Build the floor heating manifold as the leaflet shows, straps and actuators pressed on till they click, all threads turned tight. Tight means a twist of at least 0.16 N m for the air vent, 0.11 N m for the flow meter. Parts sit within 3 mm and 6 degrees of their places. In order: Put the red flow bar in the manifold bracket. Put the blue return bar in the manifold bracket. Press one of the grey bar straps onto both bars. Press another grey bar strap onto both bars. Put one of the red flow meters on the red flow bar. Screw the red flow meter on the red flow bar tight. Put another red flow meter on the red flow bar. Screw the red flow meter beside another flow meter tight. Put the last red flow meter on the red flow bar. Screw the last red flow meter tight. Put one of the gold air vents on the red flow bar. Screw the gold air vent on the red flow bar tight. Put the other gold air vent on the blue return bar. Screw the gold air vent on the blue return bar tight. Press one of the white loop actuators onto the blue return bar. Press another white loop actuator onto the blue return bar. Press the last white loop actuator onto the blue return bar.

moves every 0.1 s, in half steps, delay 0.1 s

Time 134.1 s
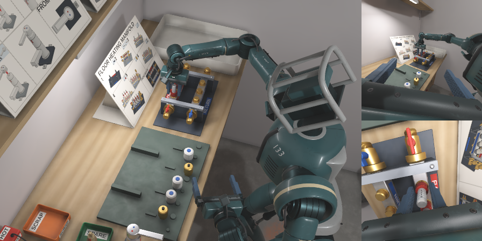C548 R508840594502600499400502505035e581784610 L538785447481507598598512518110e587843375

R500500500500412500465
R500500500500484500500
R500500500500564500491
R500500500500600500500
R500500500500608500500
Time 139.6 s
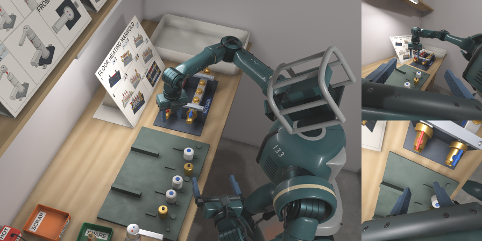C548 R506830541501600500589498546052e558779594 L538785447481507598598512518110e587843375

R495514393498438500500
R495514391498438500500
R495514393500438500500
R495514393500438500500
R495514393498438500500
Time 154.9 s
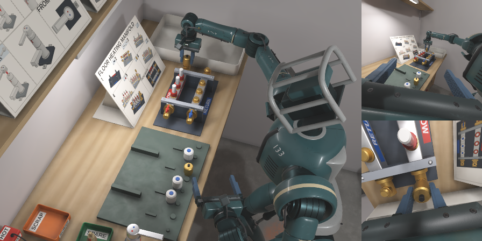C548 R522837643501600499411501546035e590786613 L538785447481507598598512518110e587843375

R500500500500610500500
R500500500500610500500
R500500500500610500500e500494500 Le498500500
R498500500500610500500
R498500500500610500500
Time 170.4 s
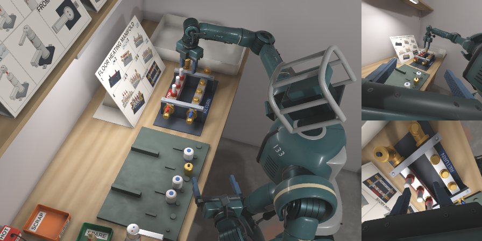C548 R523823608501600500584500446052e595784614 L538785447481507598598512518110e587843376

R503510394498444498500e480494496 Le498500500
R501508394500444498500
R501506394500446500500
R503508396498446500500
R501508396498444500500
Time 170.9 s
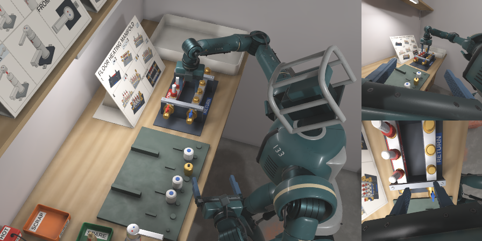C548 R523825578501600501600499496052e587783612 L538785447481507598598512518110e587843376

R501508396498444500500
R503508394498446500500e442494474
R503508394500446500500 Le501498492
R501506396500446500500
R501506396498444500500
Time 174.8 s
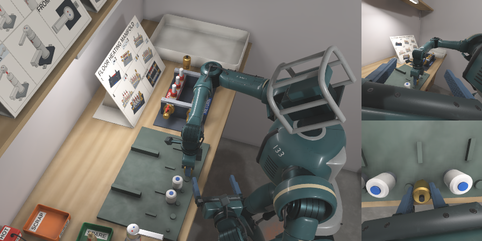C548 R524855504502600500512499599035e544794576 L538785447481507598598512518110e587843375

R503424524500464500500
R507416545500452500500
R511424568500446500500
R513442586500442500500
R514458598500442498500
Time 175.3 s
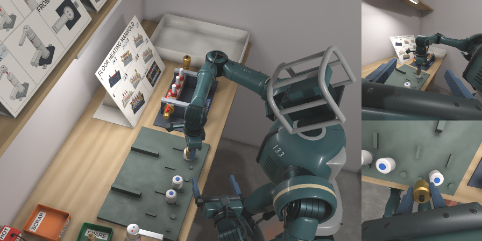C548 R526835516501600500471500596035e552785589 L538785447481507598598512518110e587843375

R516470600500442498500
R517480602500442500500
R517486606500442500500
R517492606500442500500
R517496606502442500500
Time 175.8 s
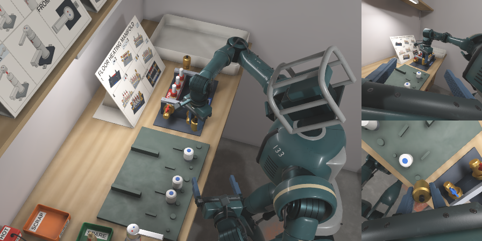C548 R531828545501600499425501566035e576784607 L538785447481507598598512518110e587843375

R515498606502442500500
R515500606500442498500
R517500606500442498500
R517500604502442500500
R517502606502442500500
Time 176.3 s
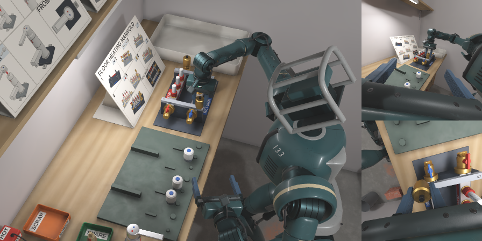C548 R536828574502600500402502518035e599785615 L538785447481507598598512518110e587843375

R517502606500442500500
R517500606500440500500
R515500606500440500500
R515500606500442500500
R517500606502442500500
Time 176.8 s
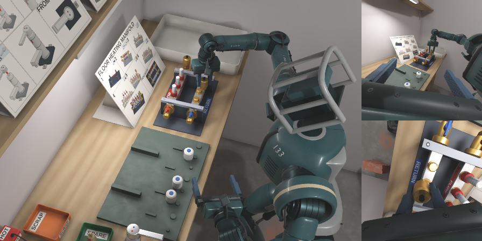C548 R540829604502600499407501464035e614784615 L538785447481507598598512518110e587843375

R517500604502442500500
R516500600502444500500
R513502590500450500500e504504502
R512504576500456500500e498506502
R508512555502464500500e498504502
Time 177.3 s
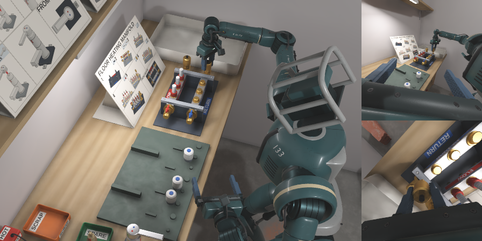C548 R545829631501600499436500423035e617784615 L538785447481507598598512518110e587843374

R504518535502474500500
R500514516500486500500
hold
R500500500
hold
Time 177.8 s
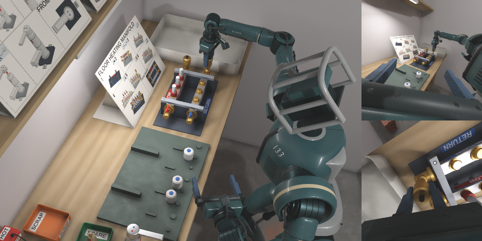C548 R546832637501600499449500414035e617785615 L538785447481507598598512518110e587843374

hold
R500506498
R500514496
R500516498
R500512500
R500510500
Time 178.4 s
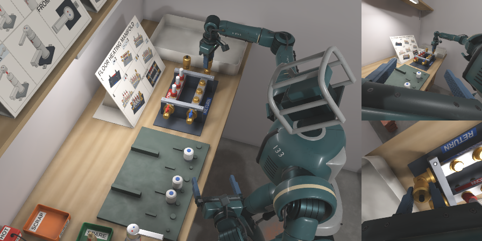C548 R546835637501600499449500414035e617785615 L538785447481507598598512518110e587843374

R500508500
R500504500
R500502500502500500500
hold
hold
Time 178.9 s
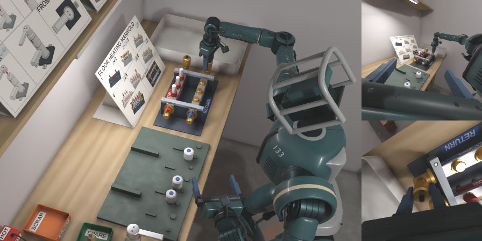C548 R546836637501600499449500414035e617785615 L538785447481507598598512518110e587843374

R500502500500544498505
R500502500500590500500
R500502500500606500500
R498502500500606498500
R498502500500606500500
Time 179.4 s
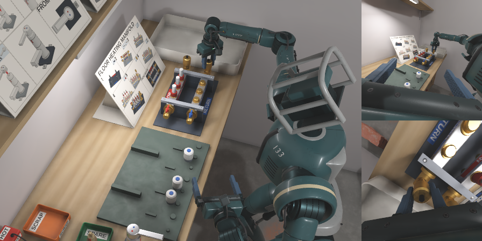C548 R546836637501600499408500461035e617784615 L538785447481507598598512518110e587843374

R500502500500608500500
R500502500500608500500
R500502502500608500500
R500502502500608500500e498508500 Le502500500
R500502502500608500500
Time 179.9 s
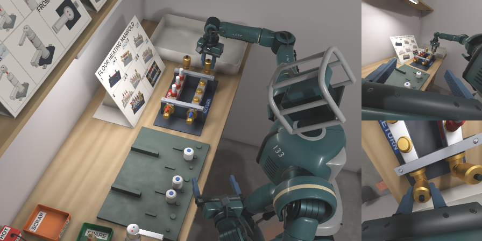C548 R546836637501600500419501558035e617785615 L538785447481507598598512518110e587843374

R498502502500608500500
R500502500500608500500
R500502500500608500500
R500502500500608500500
R500502500500608500500
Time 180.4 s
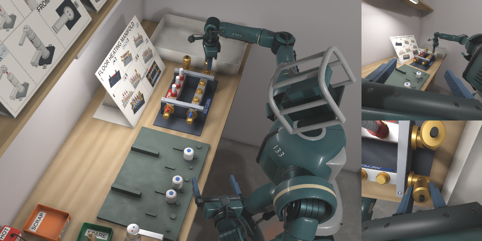C548 R546836637501600500507500600035e617784615 L538785447481507598598512518110e587843375

R500502502500608500500
R500502500500606500500
R500502500500608500500
R500502500500608500500
R500502500502608500500
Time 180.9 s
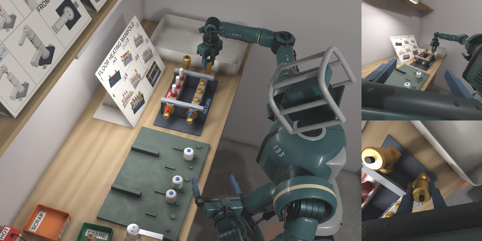C548 R546837637501600499589499546035e617784615 L538785447481507598598512518110e587843375

R500502500502608500500e502506500
R500502500500608500500
R500502500500608500500
R500502500500606500500
R500502500500606500500
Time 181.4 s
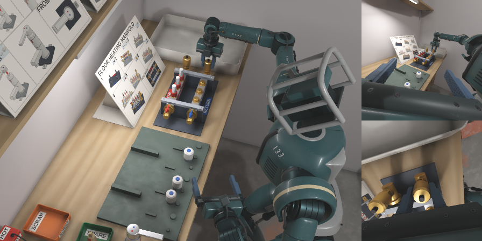C548 R546837637501600499585499448035e617785615 L538785447481507598598512518110e586843374

R500502500502608500500
R500502500502608500500
R500502500500592500500
R500502500500516500500
R500502500500436500510
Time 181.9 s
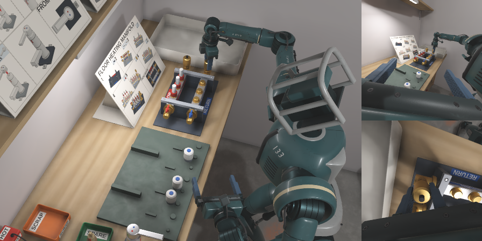C548 R546837637501600499514499401035e617784615 L538785447481507598598512518110e586843374

R500502500500398500509
R500500500500390500500
R500498500500390500500e500506500 Le502500500
R500500500500390500500
R498500500500390500500
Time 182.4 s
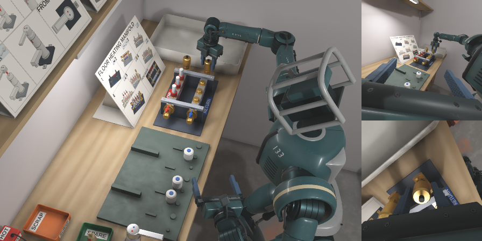C548 R546837637501600499589499454044e617785615 L538785447481507598598512518110e586843374

R500500500500392500500
R500498500500392500500
R500500502500392500500
R500500500500392500500
R500500500500390502500
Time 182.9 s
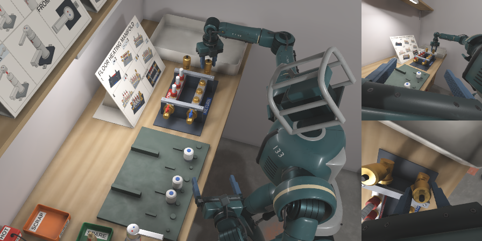C548 R546837637502600500585499553044e617784615 L538785447481507598598512518110e586843374

R500500500500390500500
R502500500500392500500
R500500500500390500500
R500500500500392500500e500506500 Le502500500
R500500500500392500500
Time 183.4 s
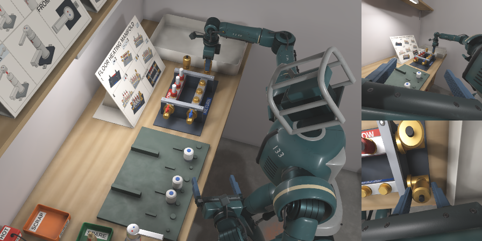C548 R546837637501600500497500600044e618784615 L538785447481507598598512518110e586843374

R500498500500390500500
R500500500500390498500
R500500500500390498500
R500500502500392500500
R500500500498392500500
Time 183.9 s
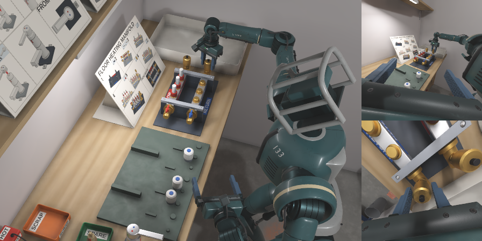C548 R546837637501600500412501548044e617784615 L538785447481507598598512518110e587843374

R500500500498390500500
R500500500500406500460
R500500500500484500460
R500500500500564500492
R500500500500602500500e500506500 Le502500500
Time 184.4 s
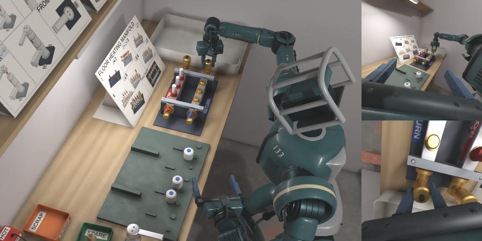C548 R546837637501600499400501494035e617784615 L538785447481507598598512518110e587843374

R500500500500610500500
R500500500500610500500
R500500500500610500500
R500500500500610500500
R500500500500610500500
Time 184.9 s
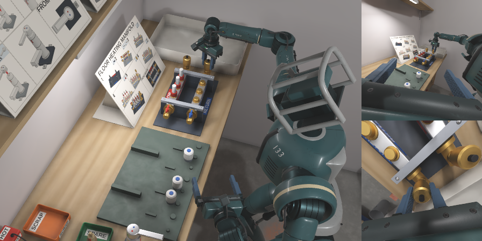C548 R546837637501600499444501583035e617784615 L538785447481507598598512518110e587843374

R500500500500610500500
R500500500500610500500
R500500500500608500500
R500500500500608500500
R500500500500610500500e500506500 Le502500500
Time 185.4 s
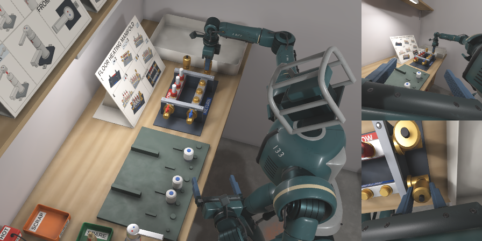C548 R546837637501600499543500590035e617784615 L538785447481507598598512518110e587843374

R500500500500610500500
R500500500500608500500
R500500500500608500500
R500500502500610500500
R500500502500610500500
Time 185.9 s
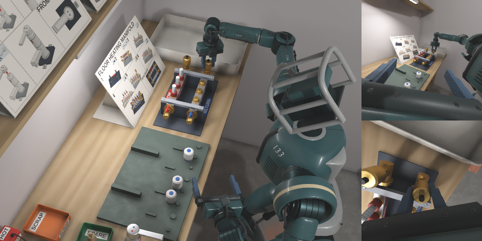C548 R546837637501600499600499509035e617784615 L538785447481507598598512518110e587843374

R500500500500610500500
R500500500500610500500
R500500500500608500500
R500500500500610500500
R500500500500610500500e498506500 Le502500500
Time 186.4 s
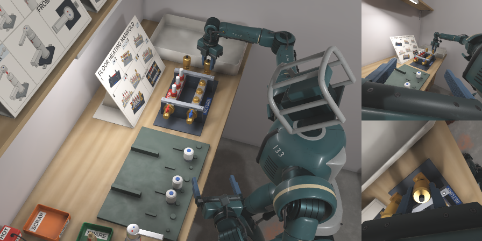C548 R546837637501600499559499419035e618784615 L538785447481507598598512518110e587843374

R500500500500602500500
R500500500500562500500
R500500500500522500500
hold
hold
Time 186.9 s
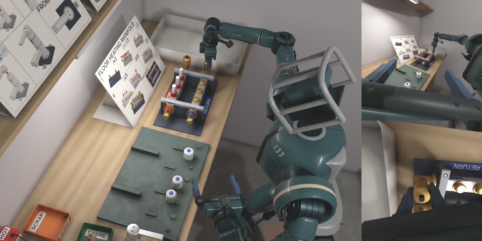C548 R546837637501600499503499400035e617785615 L538785447481507598598512518110e587843374

R500500500500454500510
R500500500500408500509
R500500500500392500500
R500500500500390498500
R500500500500390500500
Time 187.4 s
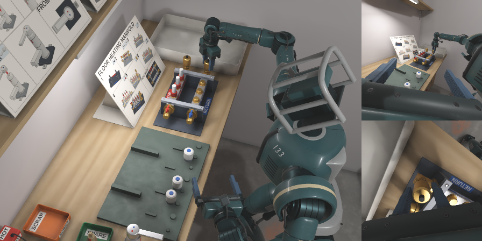C548 R546837637501600499563499422044e617784615 L538785447481507598598512518110e587843374

R500500500500390500500
R502500500500390500500
R500500500500390500500
R500500500500392500500e500504502
R500500500500392500500
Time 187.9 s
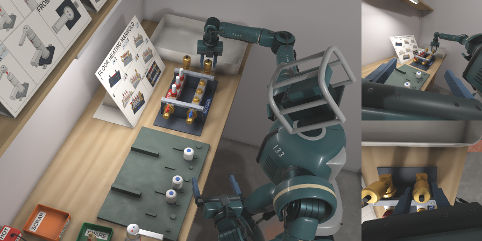C548 R546837637501600499599499515044e617784615 L538785447481507598598512518110e587843374

R500500500500390500500
R500500500500390500500
R500500500500392500500
R500500500500392500500
R500500500500390500500
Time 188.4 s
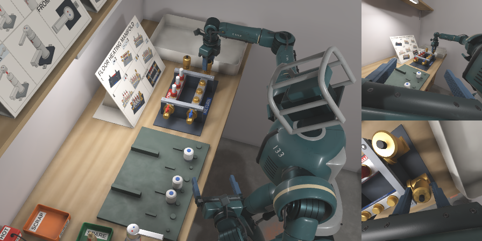C548 R546837637501600500537500593044e617784615 L538785447481507598598512518110e587843374

R500500500500392500500
R500500500500392500500e500506500 Le502500500
R500500500500390500500
R498500500500390500500
R500500500500392498500
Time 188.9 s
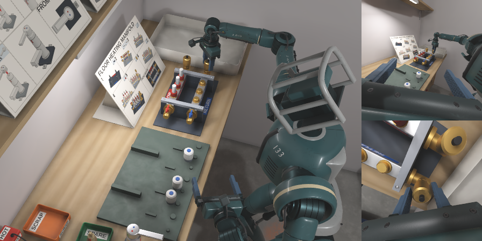C548 R546837637501600500439501579044e618785615 L538785447481507598598512518110e587843374

R500500500500390500500
R500500500498390500500
R500500500498392500500
R500500500500406500460
R502500502502484500460
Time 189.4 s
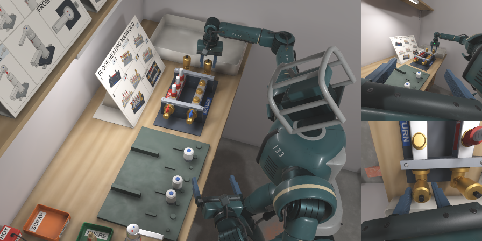C548 R546837637501600499401501490044e617784615 L538785447481507598598512518110e587843374

R500500500500566500488
R500500500500602500500
R500500500500608500500e498506500 Le502500500
R500500500500610500500
R500500500500610500500
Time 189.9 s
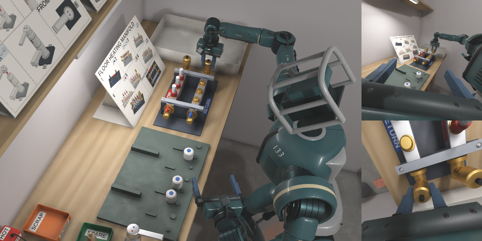C548 R546837637501600500415501553035e617785615 L538785447481507598598512518110e587843374

R500500500500610500500
R500500500500610500500
R500500500500610500500
R500500500500608500500
R500500500500610500500
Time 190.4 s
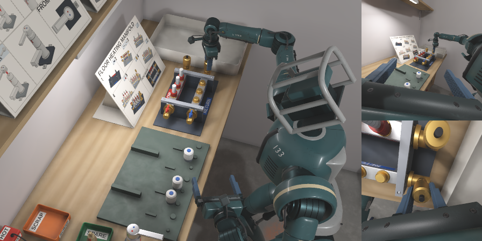C548 R546837637501600499503501600035e617784615 L538785447481507598598512518110e587843374

R500500500500608500500
R500500500500610500500
R500500500500610500500e500506500
R500500500502608500500 Le500502504
R500500500502610500500e502502502
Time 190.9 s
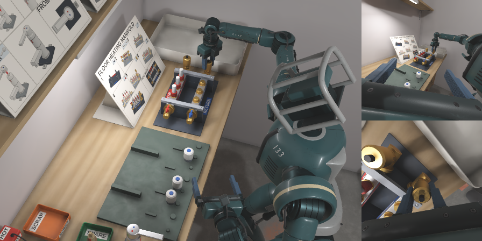C548 R546837637501600499588499548035e617784615 L538785447481507598598512518110e587843374

R500500500500610500500
R500500500500610500500
R500500500502608500500
R500500500500608500500
R500500500500610500500
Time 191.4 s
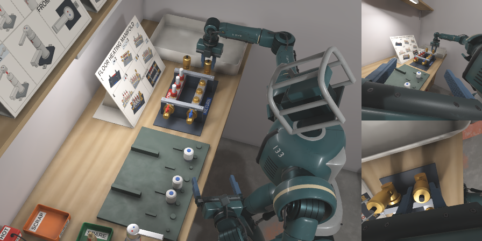C548 R546837637501600499586499450035e617784615 L538785447481507598598512518110e586843374

R500500500500610500500
R500500500500610500500
R500500500500602500500
R500500500500564500500
hold
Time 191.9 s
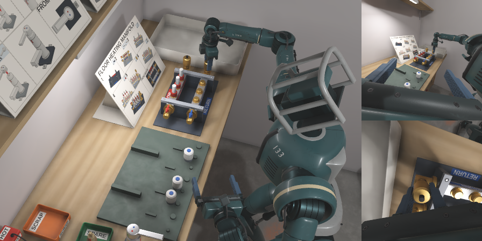C548 R546837637501600499507499400035e617784615 L538785447481507598598512518110e586843374

hold
hold
R500500500500456500510
R500500500500410500509
R500500500500394500500
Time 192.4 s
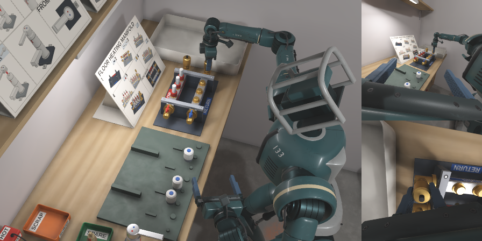C548 R546837637501600499526499403035e617784615 L538785447481507598598512518110e586843374

R500500500500396500500
R500500500500396500500
R500500500500394500500
R500500500500394500500
R500500500500392500500
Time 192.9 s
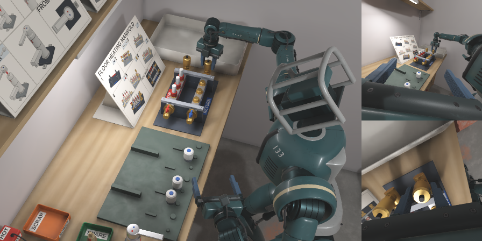C548 R546837637501600499592499460044e617783615 L538785447481507598598512518110e586843374

R500500500500394500500
R500500500500394500500
R500500500500394500500
R500500500500394500500e500504502
R500500500500394500500
